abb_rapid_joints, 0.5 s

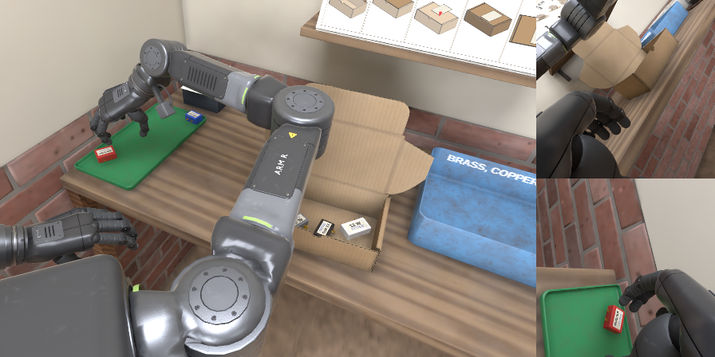R joints 105 42 -92 79 116 -57 -63, 618 -156 105, 32 1 -95, 3 100 2, 59, tips 15 10 124, 24 84 126, 6 84 125, -10 40 66, -21 39 59. L joints 36 13 -42 132 54 -70 -19, 328 -100 62, 18 -49 -85, 0 87 -50, 60, tips 15 -10 125, 21 -84 125, 4 -84 125, -13 -85 121, -28 -87 109. Torso joints 180. Base. Camera -127 -188 614, 68 -29 -68, -36 -93 4
T_ROB_R: MoveAbsJ [105.5,42.1,-91.6,79.3,116.0,-57.1,-63.1], vmax, fine, tool0;
T_ROB_R: g_MoveTo 59.4;
T_ROB_R: Set_thumb [15.1,9.5,124.4];
T_ROB_R: Set_index [24.0,83.7,125.5];
T_ROB_R: Set_middle [6.4,84.2,124.9];
T_ROB_R: Set_ring [-9.8,40.3,66.1];
T_ROB_R: Set_little [-21.1,39.4,59.3];
T_ROB_L: MoveAbsJ [35.7,13.3,-41.7,132.5,53.7,-70.2,-19.0], vmax, fine, tool0;
T_ROB_L: g_MoveTo 59.6;
T_ROB_L: Set_thumb [14.6,-9.7,124.9];
T_ROB_L: Set_index [21.3,-84.4,125.1];
T_ROB_L: Set_middle [4.3,-84.4,125.3];
T_ROB_L: Set_ring [-12.7,-84.6,121.3];
T_ROB_L: Set_little [-27.9,-86.9,109.4];
Set_torso [180.0];
Set_base [0.0,0.0,0.0];

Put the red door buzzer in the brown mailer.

T_ROB_R: MoveAbsJ [102.0,26.9,-86.6,56.8,120.4,-66.6,-81.9], vmax, fine, tool0;
T_ROB_R: g_MoveTo 59.8;
T_ROB_R: Set_thumb [15.1,9.4,124.4];
T_ROB_R: Set_index [24.0,83.9,125.6];
T_ROB_R: Set_middle [6.4,84.4,124.9];
T_ROB_R: Set_ring [-9.9,40.5,65.3];
T_ROB_R: Set_little [-21.6,39.4,58.9];
T_ROB_L: MoveAbsJ [35.6,13.3,-41.8,132.6,53.5,-70.3,-18.9], vmax, fine, tool0;
T_ROB_L: g_MoveTo 59.8;
T_ROB_L: Set_thumb [14.7,-9.6,124.8];
T_ROB_L: Set_index [21.8,-84.9,125.4];
T_ROB_L: Set_middle [4.4,-84.6,125.4];
T_ROB_L: Set_ring [-12.7,-84.8,121.3];
T_ROB_L: Set_little [-27.8,-86.9,109.4];
